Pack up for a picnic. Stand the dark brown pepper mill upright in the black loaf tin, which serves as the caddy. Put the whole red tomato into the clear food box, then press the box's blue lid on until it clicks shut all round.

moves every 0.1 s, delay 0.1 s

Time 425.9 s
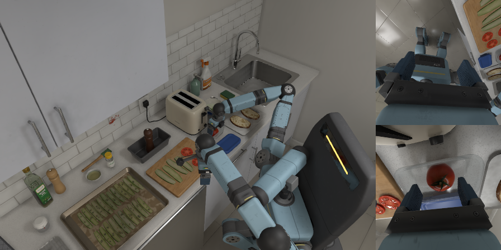C543 R538822576490599509566500575078e639761592 L515751438501600500494500600094e566724354

R512503451494500497460
R513506448493500496500e492496501
R512510454493500497481
R509515464495500498500
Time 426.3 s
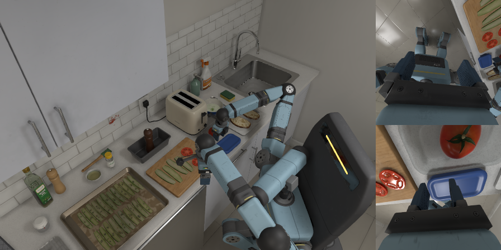C543 R543821556494600501566503575038e638759591 L515751438501600500494500600094e566724354

R505515478
R502508491498500499500
hold
hold
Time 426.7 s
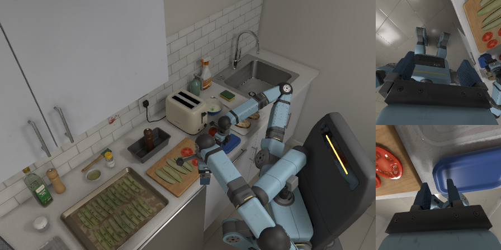C543 R546826545496600497567505574036e634759593 L515751438501600500494500600094e566723354

hold
hold
hold
R500505499
R500511499
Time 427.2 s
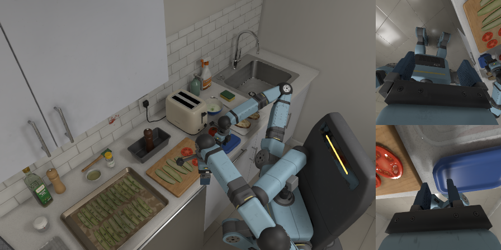C543 R546826545496600496567505574036e634759593 L515751438501600500494500600094e566724354

R500514499
R500513499
R500509499
R499506500
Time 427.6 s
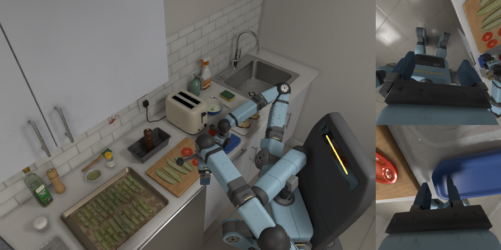C543 R546832545497600496567505574036e632760594 L515751438501600500494500600094e566724354

hold
hold
hold
R500501500
R500500500500500500464
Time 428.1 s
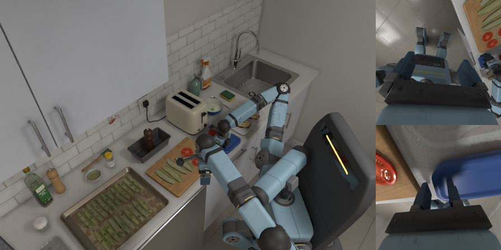C543 R546832545497600496567505574036e631760594 L515751438501600500494500600094e566723354

hold
hold
R500500500
R500498500
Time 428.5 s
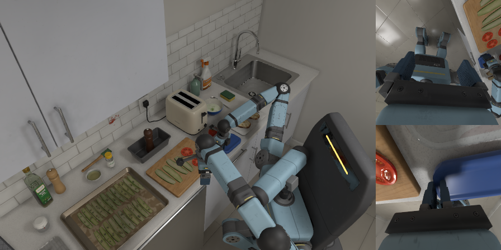C543 R546832545497600496567505574011e631760594 L515751438501600500494500600094e566724354

R500490501
R499480501502500501500
R496470503503500500500
R492466506504500500500
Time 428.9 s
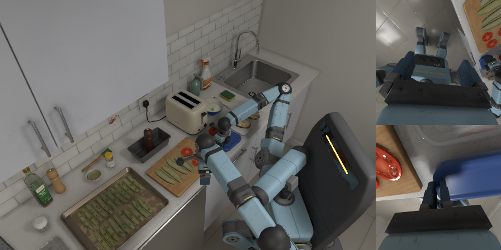C543 R545826545496600498567504574011e633759593 L515751438501600500494500600094e566724354

R485472512504500500500
R479480518504500500500
R471489523504501500500e479490499
R465496527505501500500
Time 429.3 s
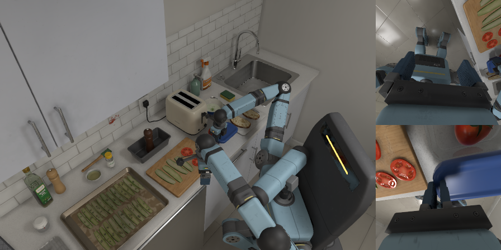C543 R538815551496600504567500574011e631756591 L515751438501600500494500600094e566723354

R464501528505500500500
R468504525504500501500
R482503515
R495501505
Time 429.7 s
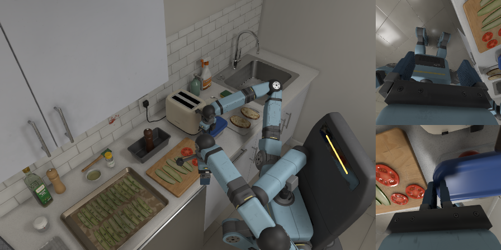C543 R524815562497599510567495574011e619753592 L515751438501600500494500600094e566723354

hold
hold
R499506500501500500500
R499511500502499500500
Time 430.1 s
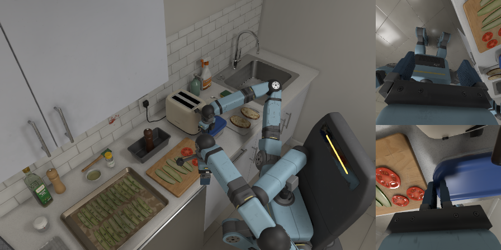C543 R523815563496599510567495574011e618753593 L515751438501600500494500600094e566723354

R500511500
R500509500
R501506501
R502503502
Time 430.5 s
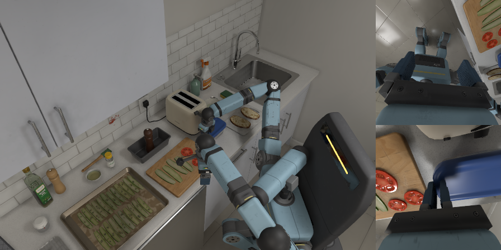C543 R523820563496599512567494574011e616754593 L515751438501600500494500600094e566723354

R502500503499500501500
R502498503499500502500
R501498503498500502500
R500499503498500502500
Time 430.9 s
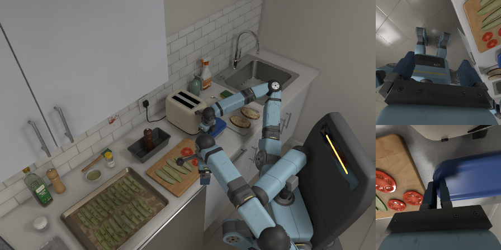C543 R524820564494599510567497574011e618755594 L515751438501600500494500600094e566723354

R498499503
R497500503499500499500
R497502503498500497500
R498504502496500496500
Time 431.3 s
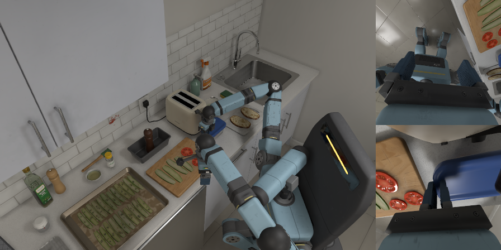C543 R523820565494599508567499574011e619757595 L515751438501600500494500600094e566723354

R498505501496500496500
R499506501497500496500
R499504501498500498500
hold
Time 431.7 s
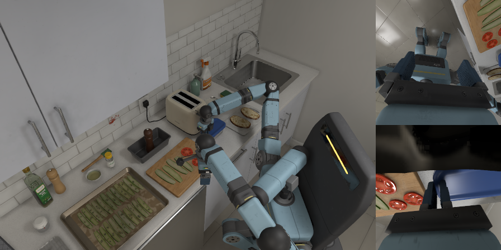C543 R522822566500600502567498574011e616758596 L515751438501600500494500600094e566723354

hold
R500500500
R500500500500499501512
hold
hold
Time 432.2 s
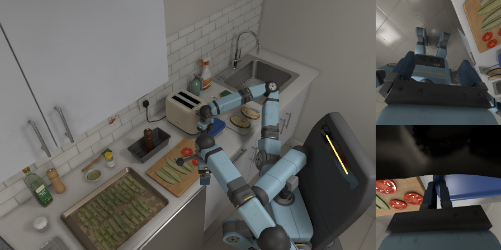C543 R522821566500600502567499574011e616759597 L515751438501600500494500600094e566723354

R499500500
R500498500
R504492503
R510486507
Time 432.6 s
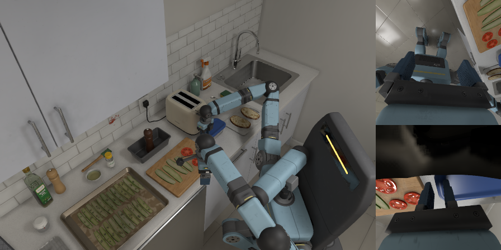C543 R522821566499600502566499575023e616759597 L515751438501600500494500600094e566723354

R523489517499501500500e530499494
R535497526e543503492
R534505525499500499500e540505493
R526510520e529504494
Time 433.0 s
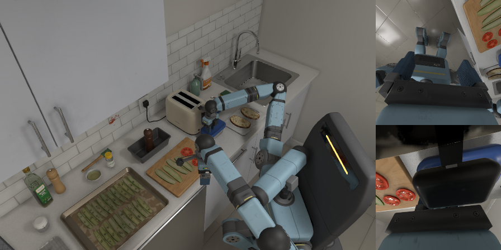C543 R532817573499600501567500574023e629759594 L515751438501600500494500600094e566723354

R514512511e515503497
R505512503500500500500e504502500
R500511500
R500510500
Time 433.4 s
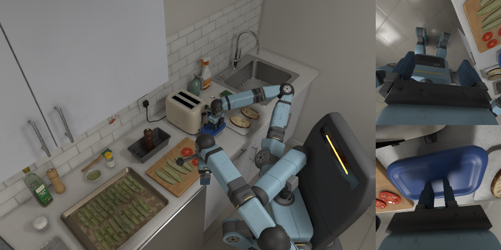C543 R539822578499600500567500574023e637761593 L515751438501600500494500600094e566723354

hold
hold
hold
R499502500
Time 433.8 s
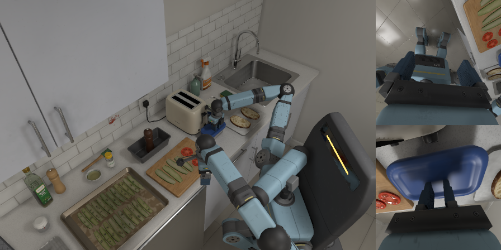C543 R539822578499600500567500574023e637761593 L515751438501600500494500600094e566723354

R500493499
R505480495
R512470490500500500540
R519466482500500500540e520502493
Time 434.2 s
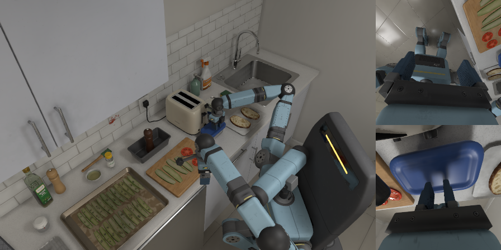C543 R540816577500600500567500574023e638760592 L515751438501600500494500600094e566723354

R525467477500500500540e523510496
R527469477500500500540e523509495
R525471478500500500528e517514500
R519479482e510513503
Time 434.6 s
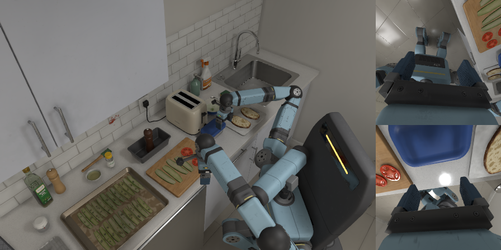C543 R551802567499600500567500574094e648762589 L515751438501600500494500600094e566723354

R512488490499500499500
R505494496
hold
hold
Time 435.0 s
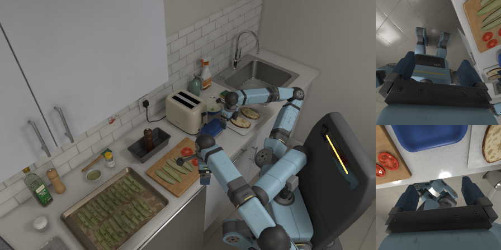C543 R556797563500600500567500574094e652765589 L515751438501600500494500600094e566723354

R500501500
hold
hold
hold
hold
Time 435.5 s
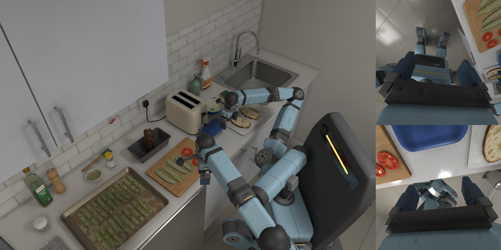C543 R556797563500600500567500574094e651765589 L515751438501600500494500600094e566723354

hold
hold
hold
hold
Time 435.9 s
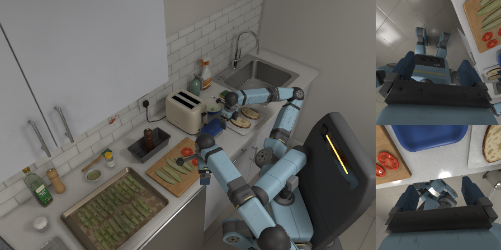C543 R556797563500600500567500574094e651765589 L515751438501600500494500600094e566723354

done
